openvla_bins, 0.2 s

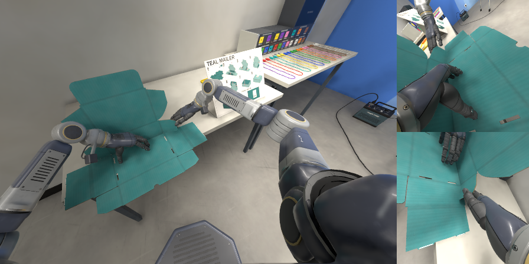R -44 -36 694, 6 67 74, -99 -3 10, 29, tips 55 104 74, 26 144 96, 4 153 102, -18 145 98, -40 123 85. L -282 98 587, 2 65 76, -83 43 -35, 96, tips 17 15 122, 21 -105 124, 6 -107 124, -13 -107 121, -28 -103 103. Base. Camera 1295, 0 -67 -74

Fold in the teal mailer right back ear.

132 145 111 127 130 131 78 128 128 128 129 127 129 128 128 128 128 128 128 128 128 128 128 128 128 129 128 129 241 127 126 128 128 128 128 127 128 129 128 128 128 128 128 128 128 128 128
